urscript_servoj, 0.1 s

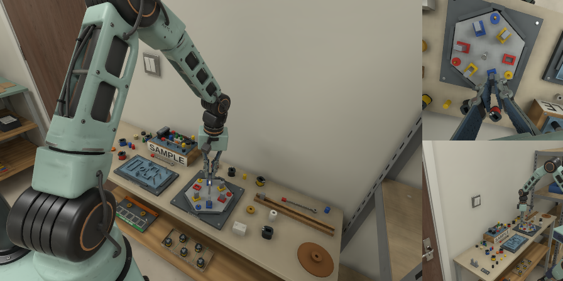R joints -39 33 -22 112 19 39 133, 453 158 914, 0 0 -100, -79 62 0, 9. Torso joints 387. Base. Camera 58 -297 1467, 54 63 -56, 78 -62 6
servoj([-0.6734, 0.5749, -0.3889, 1.9542, 0.3356, 0.6793, 2.3151])
rq_move(239)
set_torso([0.387])
set_base([0.000, 0.000, 0.0000])

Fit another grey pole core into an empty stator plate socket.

servoj([-0.6721, 0.5793, -0.3871, 1.9542, 0.3376, 0.6752, 2.3135])
rq_move(255)
